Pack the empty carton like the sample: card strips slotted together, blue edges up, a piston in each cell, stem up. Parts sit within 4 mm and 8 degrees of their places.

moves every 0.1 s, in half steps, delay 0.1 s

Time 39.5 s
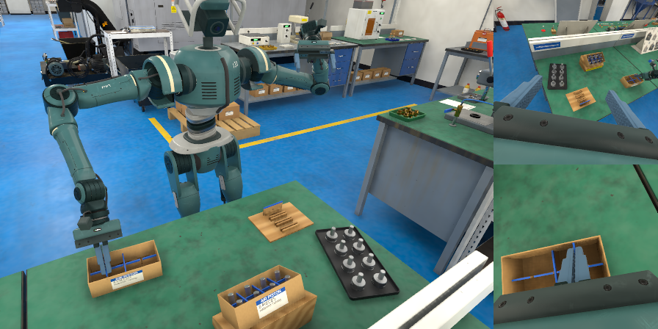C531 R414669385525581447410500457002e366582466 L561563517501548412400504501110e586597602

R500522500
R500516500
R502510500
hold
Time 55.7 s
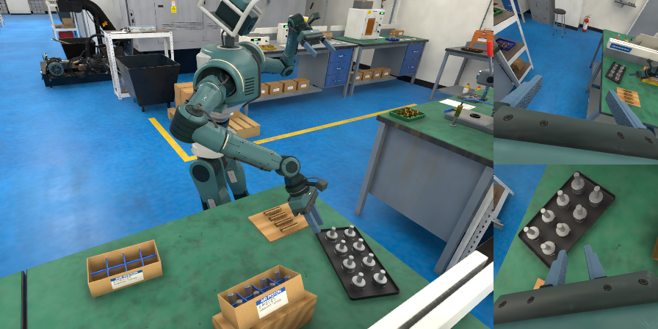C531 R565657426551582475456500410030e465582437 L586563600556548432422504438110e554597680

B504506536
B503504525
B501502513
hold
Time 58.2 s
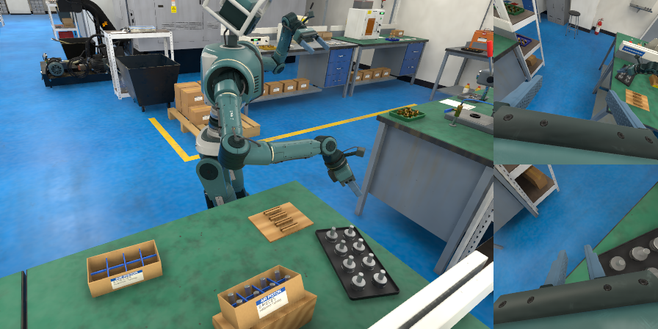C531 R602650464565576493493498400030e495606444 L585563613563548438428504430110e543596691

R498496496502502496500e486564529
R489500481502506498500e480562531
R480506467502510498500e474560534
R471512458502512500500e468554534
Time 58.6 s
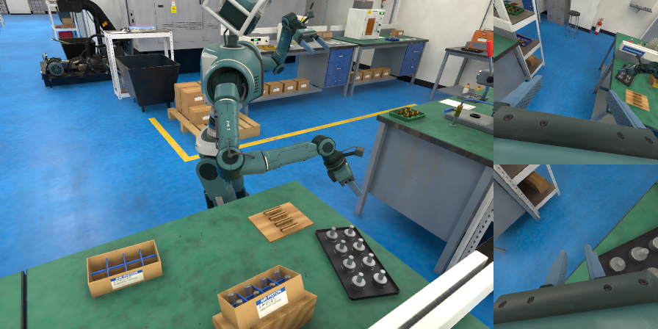C531 R601649462567574494491500400030e493620450 L585563613562548438428504430110e543597691

R461518450502514504500e466548534
R453520447502516506500e464544534
R448524445500518506500e464538534
R445526447500516506500e464532532
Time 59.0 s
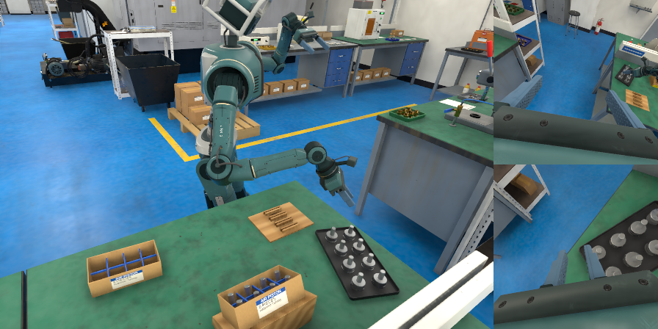C531 R592654451564576488480502402030e485630458 L585563613562548438428504430110e543597691

R445524451501514508500e468526528
R449522457501514508500e473520524
R456518465498512506500e477514519
R464514474498508506500e481510515
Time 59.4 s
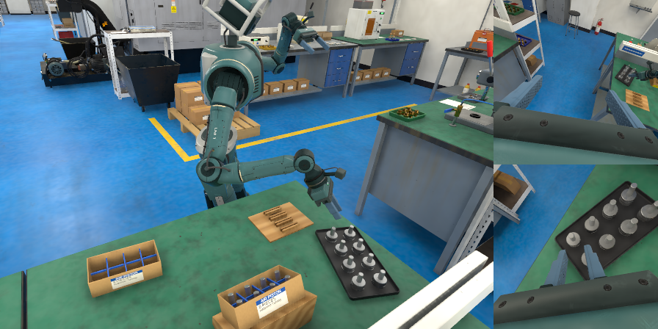C531 R580659441558579482470501405030e478636464 L585563613563548438428504430110e543597691

R475510484500506504500e489506509
R487506491500504502500e494504504
hold
hold
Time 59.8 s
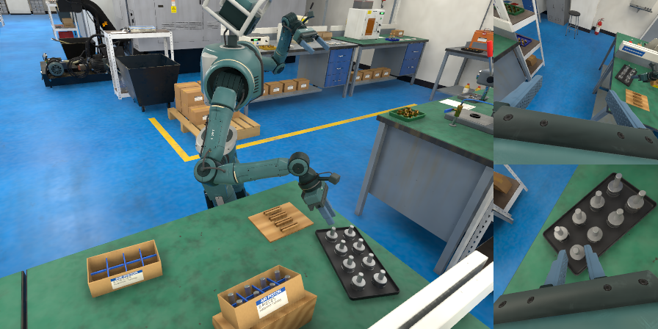C531 R575661438556581480466500406030e474638467 L585563613563548438428504430110e543597691

hold
hold
R510522499
R518544499
R518544499
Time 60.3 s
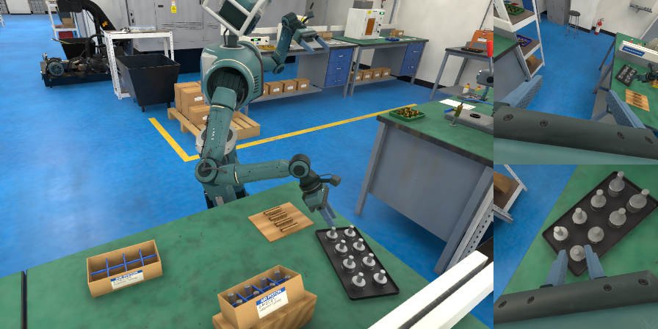C531 R577664438556581480466500406030e475638467 L585563613563548438428504430110e543597691

R514534497
R508522497
R502512500
hold
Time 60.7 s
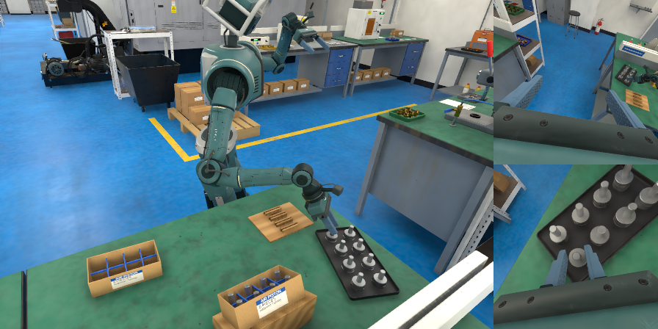C531 R579670437556581480466500406030e477640469 L585563613563548438428504430110e543597691

R498502500
R500500500500500500470
R500500500
hold
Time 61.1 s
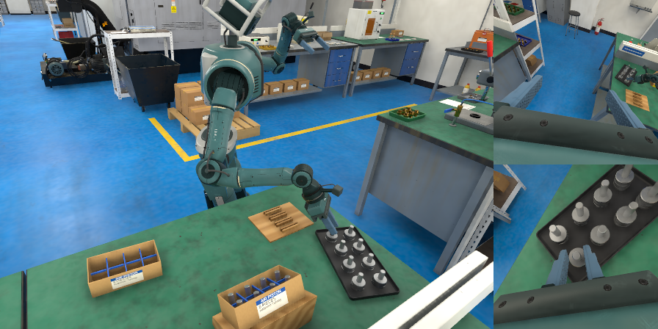C531 R579671438556580480466500406022e477640469 L585563613563548438428504430110e543597691

hold
hold
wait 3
R500482500
R498462500
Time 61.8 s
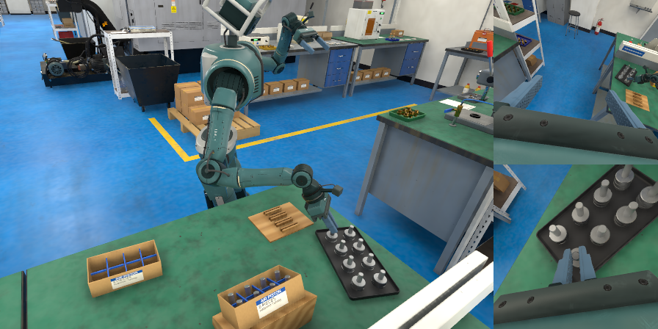C531 R579671438556580480466500406013e477640469 L585563613563548438428504430110e543597691

R490434495500506500500
R473416490500512500500
R445424485500516500500
R420444477500516500500e452496507
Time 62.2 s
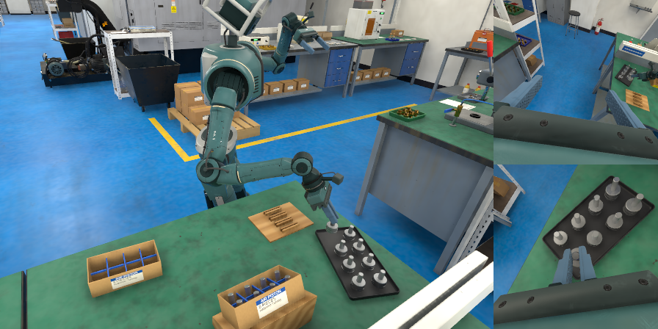C531 R576658437555580477462500408013e476637465 L585563613563548438428504430110e543597691

R406468474500514500500
R398488472500514500500
R394498471500514502500
R394500471500514502500
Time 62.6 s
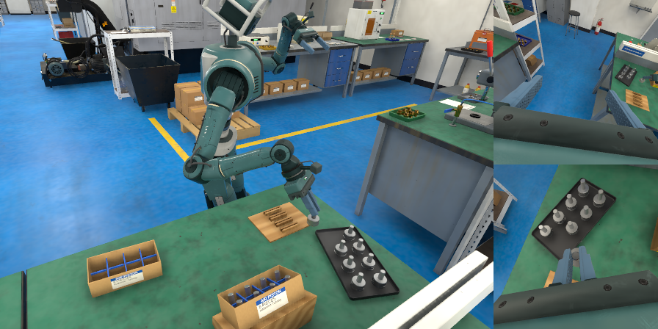C531 R560650432553580472453500412013e463637470 L585563613562548438428504430110e543597691

R394502471500514500500
R394502471500512500500
R394502471500512502500
R394502471498514502500
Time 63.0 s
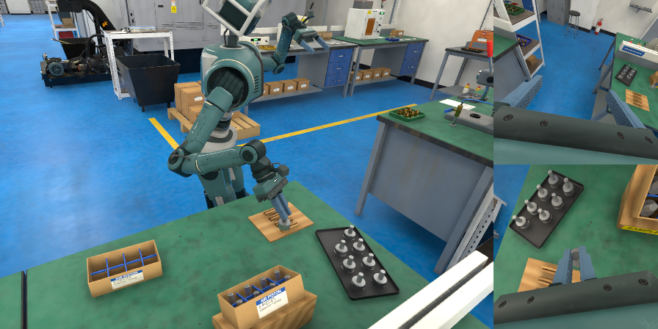C531 R534649425549580467444501417013e448637480 L585563613562548438428504430110e543597691

R396500473498514500500
R396500473500512500500
R394502473500512502500e467490544
R394500473500514502500
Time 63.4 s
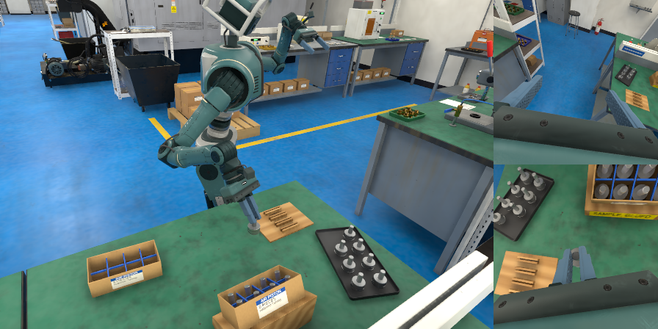C531 R510650419546580462436500423013e437635491 L585563613562548438428504430110e543597691

R396500473500514500500
R396500473500512500500
R394500473500512502500
R396500473500512502500
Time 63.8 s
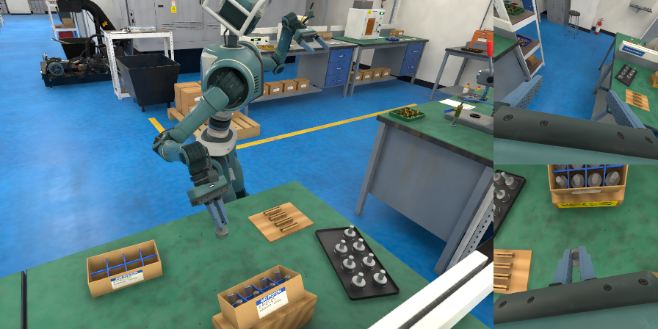C531 R487650414542580458429500430013e431632500 L585563613563548438428504430110e543597691

R396500473500514500500e485488517
R394500471500514500500e489488511
R394502473500512502500e486484505
R394500473500512502500e486482501
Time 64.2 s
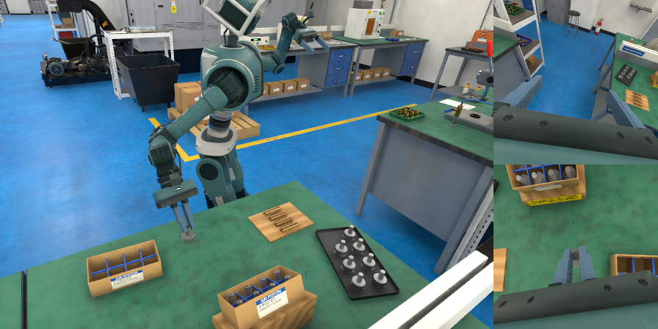C531 R464650407538580454422501437013e427628503 L585563613562548438428504430110e543597691

R394498473498514500500e496494492
R396498473498514500500e505502484
R396500473500514502500e499492480
R396500473500512502500e491476477
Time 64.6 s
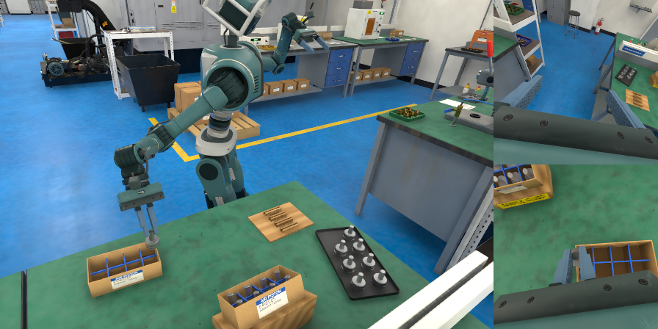C531 R443650402534580451417500444013e426626501 L585563613563548438428504430110e543597691

R394500475500512500500e488470473
R396500474500514502500e488468469
R408506476500512502500e492472468
R423512481500510502500e496476468
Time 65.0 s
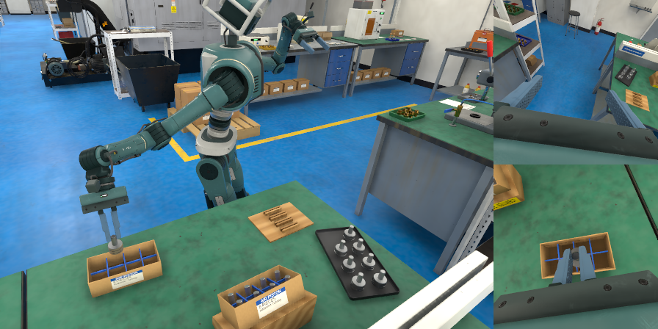C531 R417650396529580448412501453013e424620495 L585563613563548438428504430110e543597691

R449516487
R478518493500504502500
R494512498
hold
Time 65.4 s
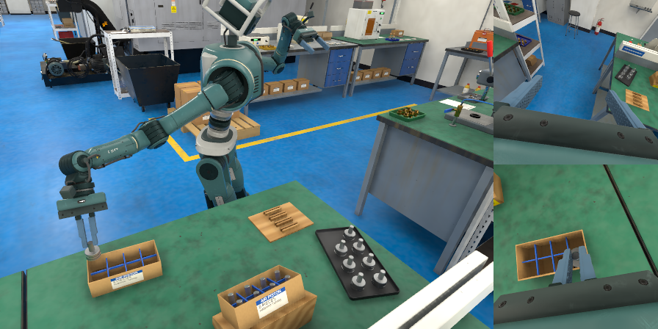C531 R406653393525581446410500457013e424617490 L585563613563548438428504430110e543597691

R500500500
hold
R502502500
R506508502500498500500
R510514503500496500500
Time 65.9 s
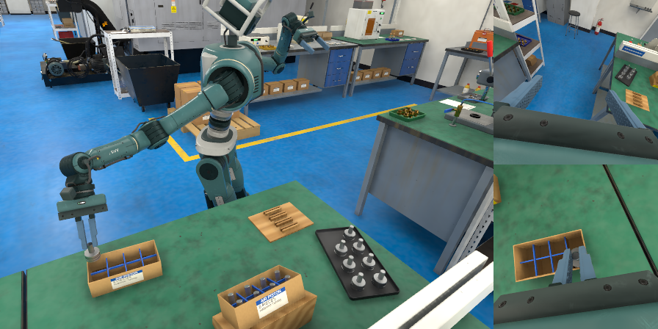C531 R405654393525581446409500458013e424617490 L585563613563548438428504430110e543597691

R508514501
R504514500
R502512500
R500512500
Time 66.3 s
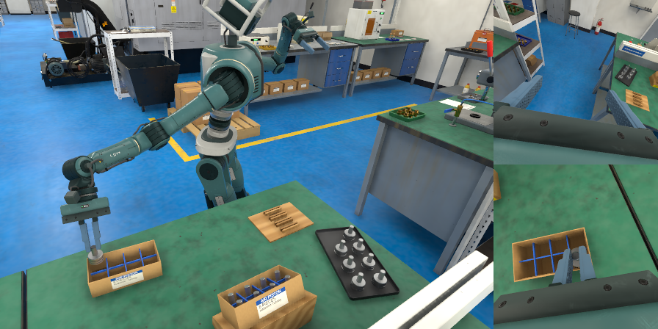C531 R407657393526581447410500456013e424618491 L585563613563548438428504430110e543597691

R496518502
R494526502
R496532500
R500536500
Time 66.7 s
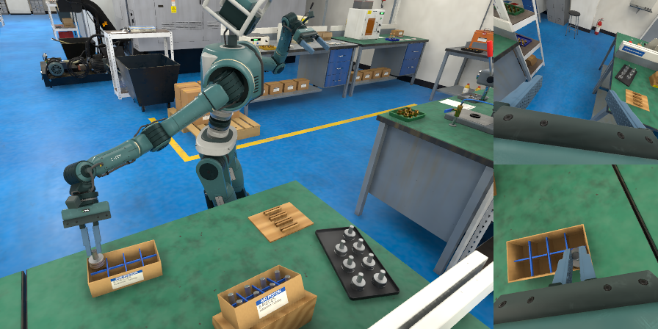C531 R406661393526581447410500456013e425620490 L585563613563548438428504430110e543597691

R502536500
R500534500
R500524500
R500512500
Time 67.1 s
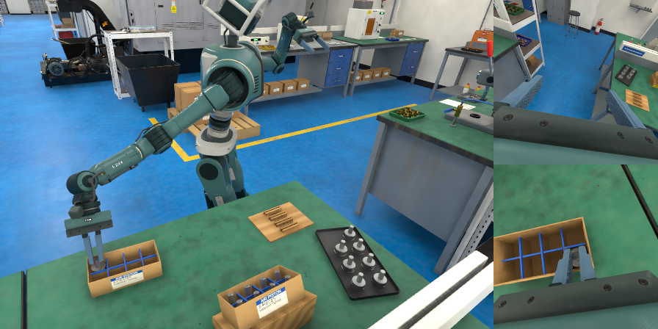C531 R406669393526581447410500456013e427622489 L585563613563548438428504430110e543597691

R500504502
hold
R498500500
hold
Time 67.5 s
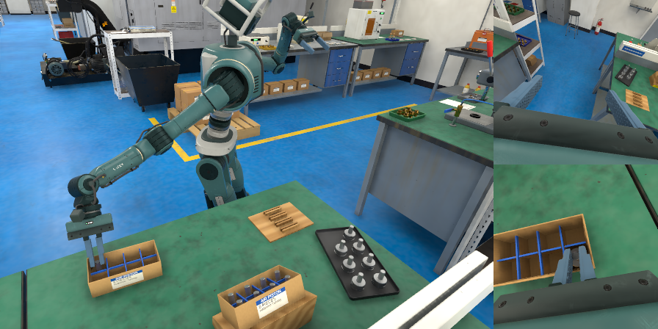C531 R407671393526581447410500456013e427622489 L585563613563548438428504430110e543597691

hold
R500500500500500500514
R500500500500500500505e506506498
R500496500
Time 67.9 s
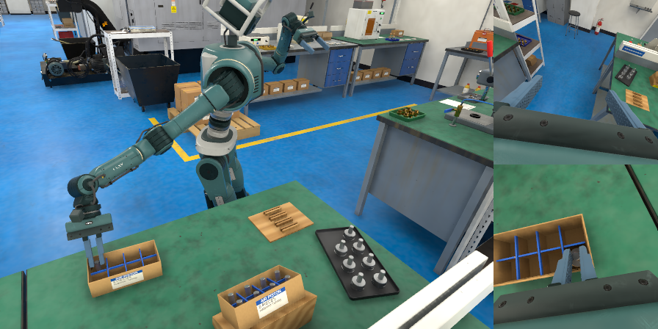C531 R406671393526581447410500456019e427622489 L585563613563548438428504430110e543597691

R502478500
R506460502500498500503
R534452504500494500500
R566454506500488498500
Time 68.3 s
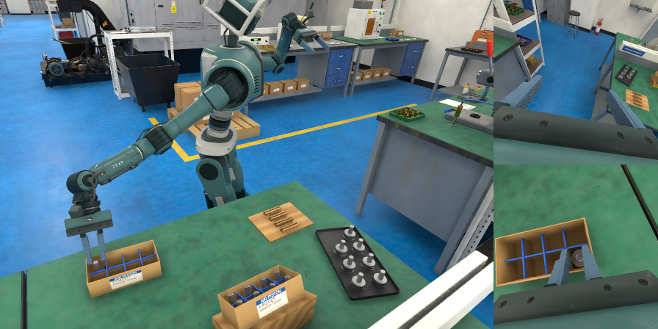C531 R407666393526581447410500456026e427621490 L585563613563548438428504430110e543597691

R593472508500486498500e506522524
R605492509500486498500e515532523
R609500509500488498500e519532519
R609502509500488500500e519528513
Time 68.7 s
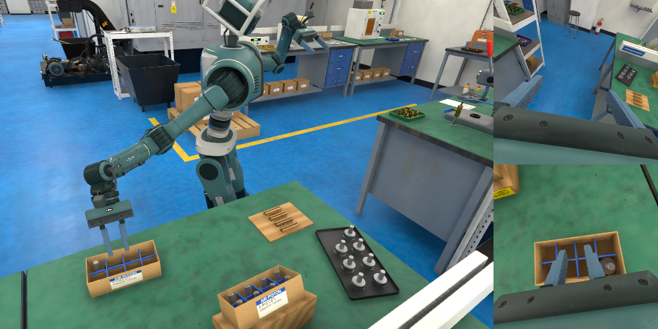C531 R425660395531580449415500447030e427625495 L585563613563548438428504430110e543597691

R609502509500486500500e519526509
R609502509500486498500e520524503
R607502509500488498500
R607502509500488498500
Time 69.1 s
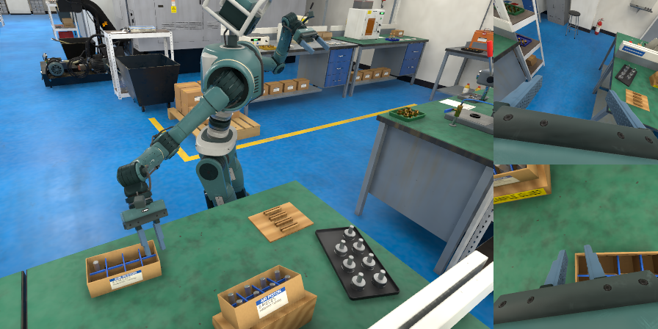C531 R449660397536580452420500440030e432631497 L585563613563548438428504430110e543597691

R607500509500488498500
R607500509500488498500e527520486
R607502511500486498500e531520484
R609502511500486498500e529516480
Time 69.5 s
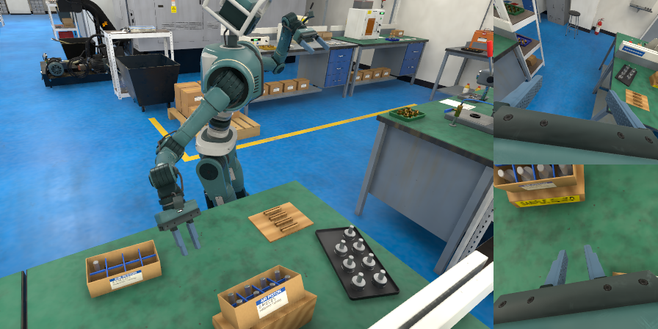C531 R473660399540580456426500433030e436635495 L585563613563548438428504430110e543597691

R607502509500488500500e529514476
R607500509500488500500e532514472
R607502511500488498500
R607502511500488498500
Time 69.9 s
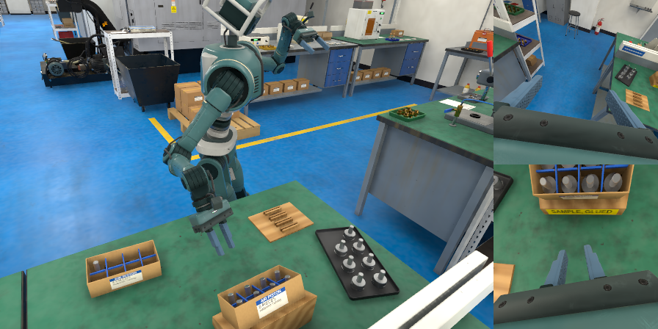C531 R497661401545580460433500426030e443639490 L585563613563548438428504430110e543597691

R605500509498488500500
R605500509498488500500
R607502511500488498500
R607502511502486498500e556506464
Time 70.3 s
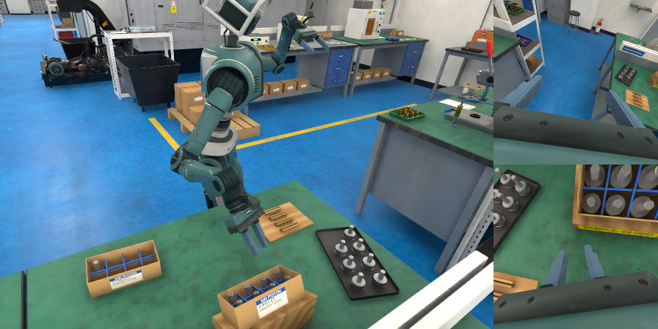C531 R520661403548580463440499420030e452640482 L585563613563548438428504430110e543597691

R607502511500486500500
R607502511500488500500
R605500511500488498500
R605500511500488498500
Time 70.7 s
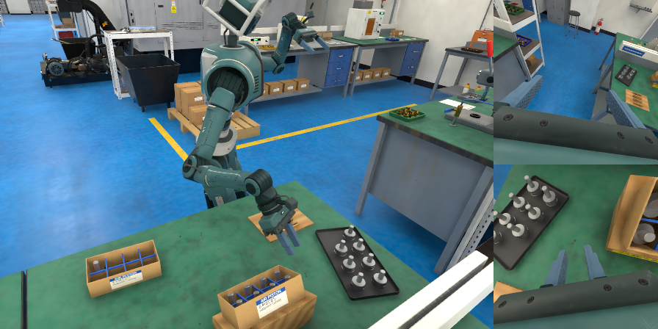C531 R544662406552580468448500415030e464640474 L585563613563548438428504430110e543597691

R605500511500488498500e570494472
R603500510498488500500
R593502508500490500500
R577502507500490498500
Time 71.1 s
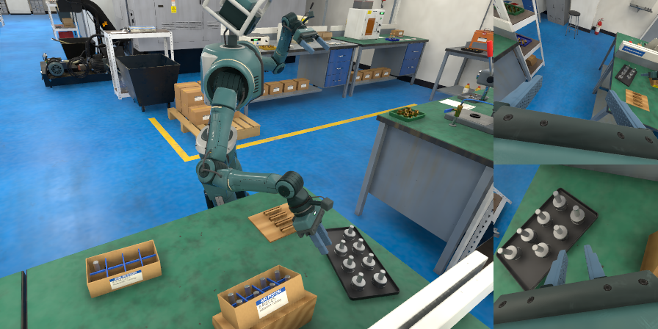C531 R567662408554579473456500410030e479639467 L585563613563548438428504430110e543596691

R555500507
R536500506500496500500
R518500503
hold
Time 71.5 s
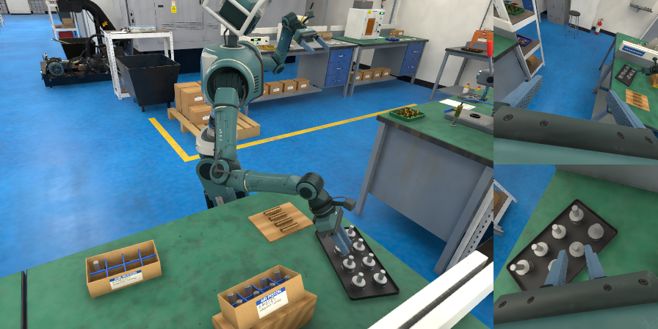C531 R580662409556579475460500408030e489636464 L585563613563548438428504430110e543596691

hold
R500500500
hold
R506510498
R514526493
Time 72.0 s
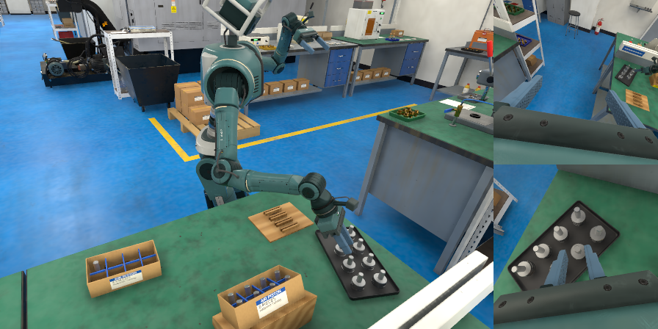C531 R581662409556579476460500408030e489636464 L585563613563548438428504430110e543596691

R520534493
R518534493
R510528495e513508509
R504516498
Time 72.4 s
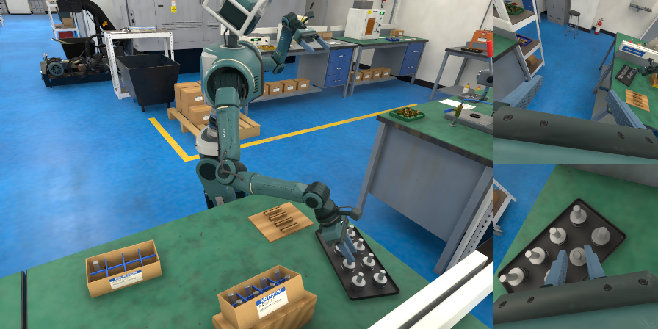C531 R585669407556579476460500408030e493636464 L585563613563548438428504430110e543596691

R500508500
hold
hold
hold
R500500500500498500470
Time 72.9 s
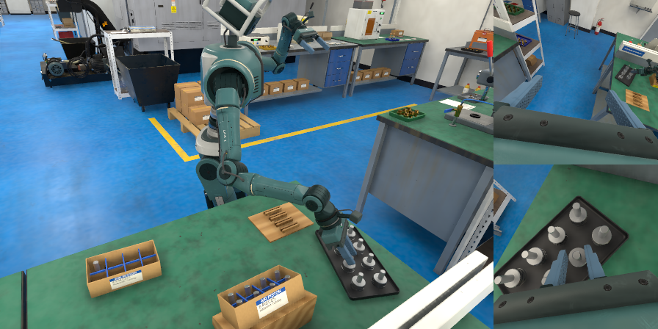C531 R585671407556579476460500408030e494637465 L585563613563548438428504430110e543597691

hold
hold
hold
hold
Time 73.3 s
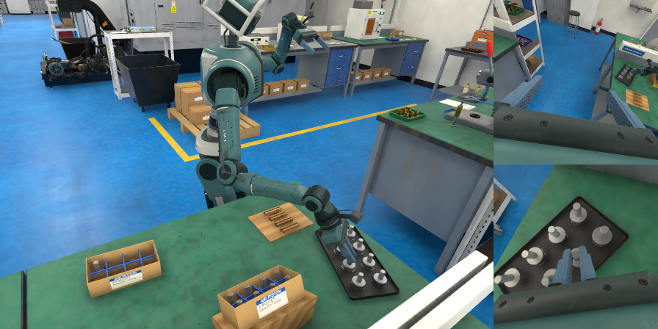C531 R585671407556579476461500408013e494637465 L585563613563548438428504430110e543597691

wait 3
R500482500
R498462498500502500500
R486434497500508498500
R468416494500512498500e479490487
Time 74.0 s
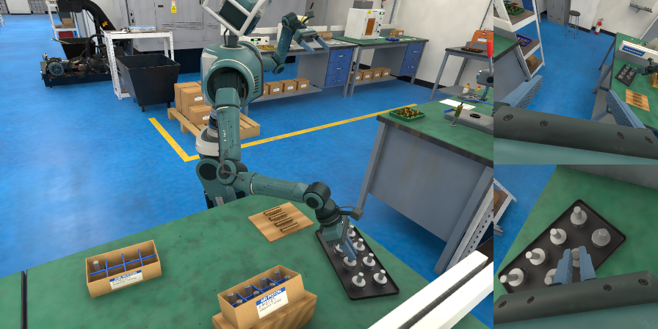C531 R585667407556579476461500408013e493636464 L585563613563548438428504430110e543597691

R437424490500514500500e461494492
R411448486500514502500e444502502
R397474484500514500500
R391492483500514500500
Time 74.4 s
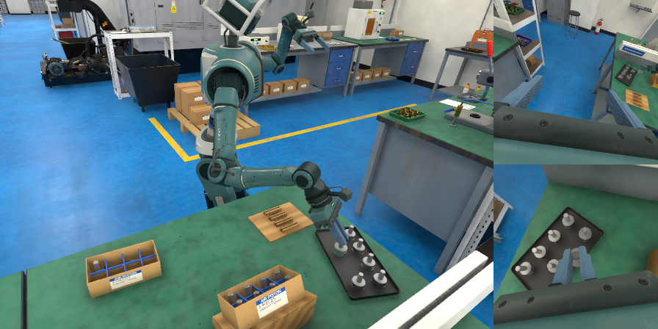C531 R572652405554579470452500412013e485635463 L585563613562548438428504430110e543597691

R389498483500512500500
R387500483500512502500e440514532
R387502483500514502500
R387502483500512500500
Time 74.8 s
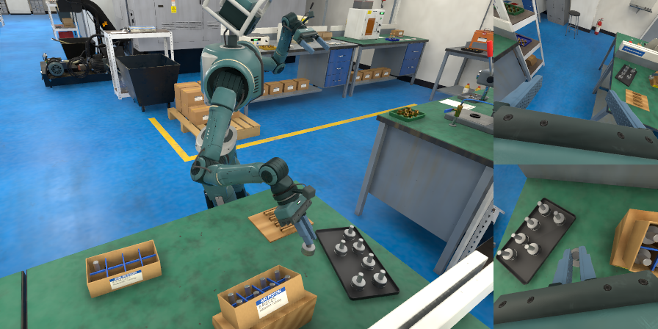C531 R548650402551579465444500417013e470638469 L585563613562548438428504430110e543597691

R387502483500512500500
R387502485502512502500
R389500485500512502500e458502533
R389500483500514500500e464502534
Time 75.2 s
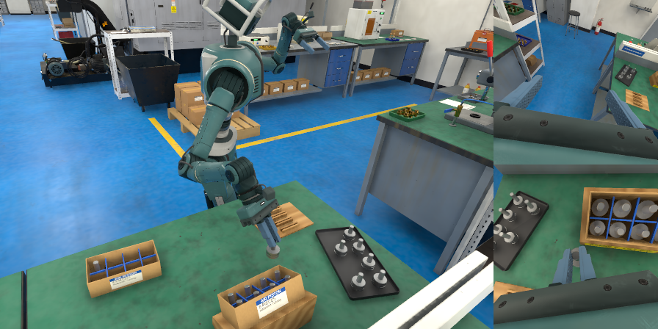C531 R523650399547579461436500423013e458639476 L585563613563548438428504430110e543597691

R389500483500514500500e464498530
R389500483500512502500e464494526
R389502485500512502500
R389500485500512500500
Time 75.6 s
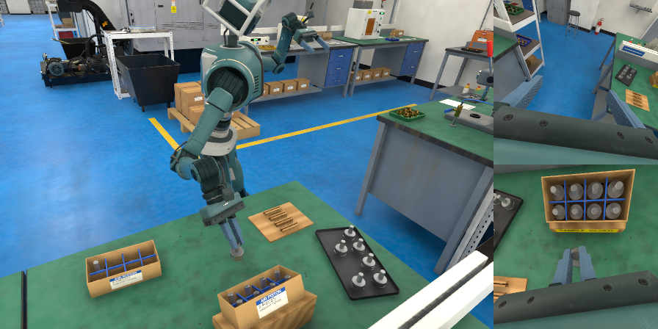C531 R498650395543579456429500429013e450639483 L585563613563548438428504430110e543597691

R389500485500512500500
R389500485500512500500e473488514
R389500485500512502500e477488509
R389500485500514502500e474484506
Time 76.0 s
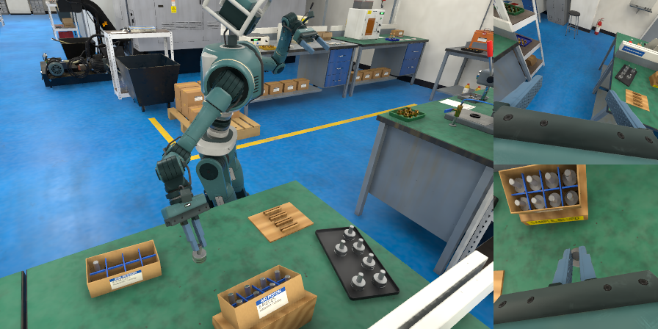C531 R474650392540579453423501436013e442636487 L585563613563548438428504430110e543597691

R389500485500514502500e474480504
R389500485500512500500e476476500
R389498485500512500500e476474496
R389498485498512502500e477472491
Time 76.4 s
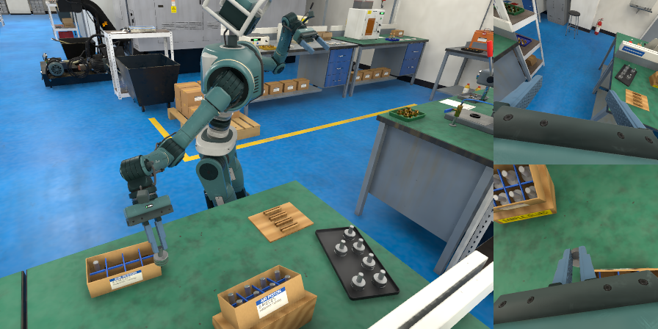C531 R449650389535579450417501444013e437632488 L585563613562548438428504430110e543597691

R389498485498512502500e477468487
R391500485500512502500e479462481
R399506486500512500500e483464479
R415510489500510500500e487468481
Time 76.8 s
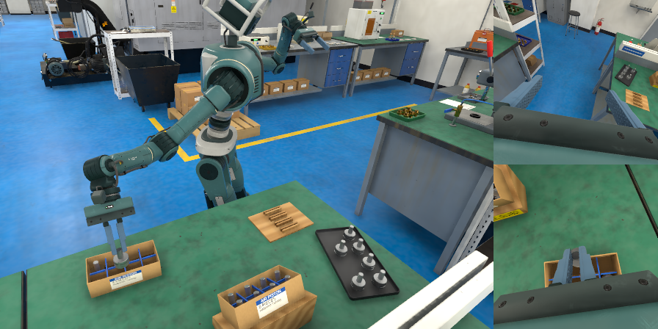C531 R428650386531579447413500450013e432625484 L585563613562548438428504430110e543597691

R445516493500508502500e495482486
R474520496
R492514499
hold
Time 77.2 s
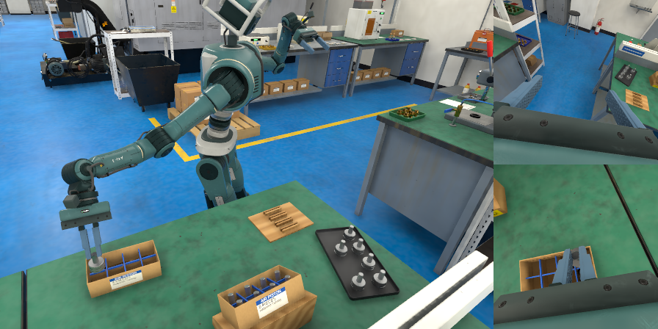C531 R412654384527579445410500456013e430620481 L585563613562548438428504430110e543596691

hold
hold
R500516500
R498530498
